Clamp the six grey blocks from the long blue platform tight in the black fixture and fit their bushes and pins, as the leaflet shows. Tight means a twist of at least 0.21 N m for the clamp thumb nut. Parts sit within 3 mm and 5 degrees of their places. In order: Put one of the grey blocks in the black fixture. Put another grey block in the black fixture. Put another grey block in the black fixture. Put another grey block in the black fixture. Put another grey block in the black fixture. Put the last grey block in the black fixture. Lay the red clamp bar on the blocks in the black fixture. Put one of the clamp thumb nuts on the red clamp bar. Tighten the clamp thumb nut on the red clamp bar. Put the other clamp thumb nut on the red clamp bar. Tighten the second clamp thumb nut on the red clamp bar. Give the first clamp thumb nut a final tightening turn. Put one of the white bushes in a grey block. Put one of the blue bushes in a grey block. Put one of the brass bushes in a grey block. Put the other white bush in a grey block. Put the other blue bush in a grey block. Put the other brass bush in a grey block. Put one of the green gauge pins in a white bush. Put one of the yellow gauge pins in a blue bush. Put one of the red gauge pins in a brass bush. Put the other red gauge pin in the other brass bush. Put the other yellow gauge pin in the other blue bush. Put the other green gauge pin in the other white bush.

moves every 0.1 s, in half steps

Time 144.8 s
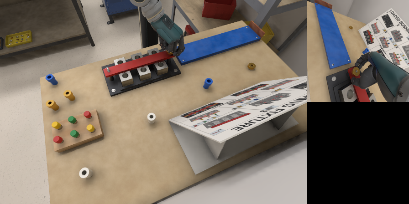C563 R513617368500600501591501459037t515521625i524572625m506573626r490540566l478540559e418538400

R503498501500444500500
R499500503500442500500
R501498504499436498500
R501498504499426498500
R501500504500416500500
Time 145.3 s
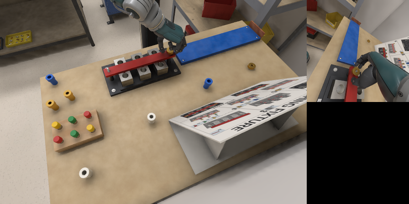C563 R513616368500600501600500509037t515521625i524572625m506573626r490540566l478540559e421546398

R503500503500408500500e560522466
R503500503500400500500
R501498502498396501500
R501498504499396503500e592504466
R501498502499398503500
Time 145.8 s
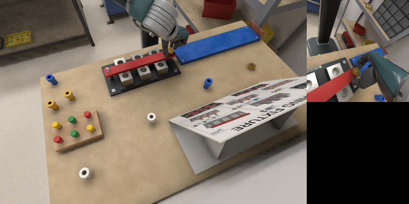C563 R514616368501600501546498589037t515521625i524572625m506573626r490540566l478540559e441550389

R501498502499400503500
R499498503499408503500e580494484
R499500503499422503500
R500498500498452501500
hold
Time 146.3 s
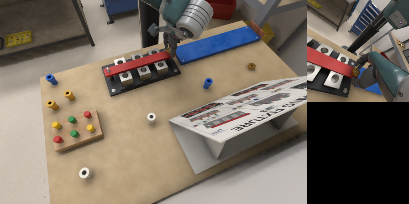C563 R514616368501600502475499597037t515521625i524572625m506573626r490540566l478540559e457549385

hold
hold
R501500504t500504500i500497500m500497500
Rt500506500i500492500m500495500
Ri500495500m500495500
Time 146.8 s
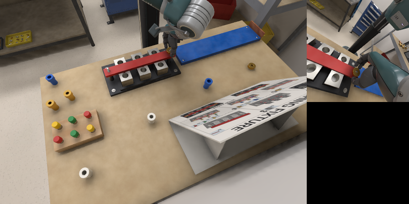C563 R514616368501600501474499596034t515522625i524571625m506571626r490540566l478540559e457549385

Rt500505500i500495500m500495500
Rt500505500i500496500m500495500
Rt500503499i500498499m500498499
Rt501512496i499495498m500495497r500500498l501500499
Rt502520493i499491497m500491496r500500497l501500497
R501498502498506501500t502523493i499490497m500489496
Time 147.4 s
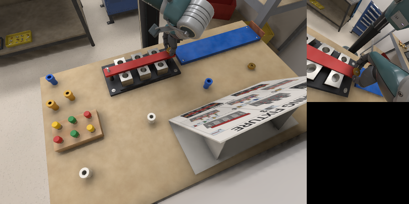C563 R513616368501600501474499596023t515528624i524565625m506567625r490540565l479539559e457549385

R501498504498532501500i499490497r500500497
R500498504500562500500i498490497r500500497l501500498e459506505
R500498504502584499500l501501498
R501500504500596500500t503521493m499489496r500500497l500501498e425500517
R501498504500602500500
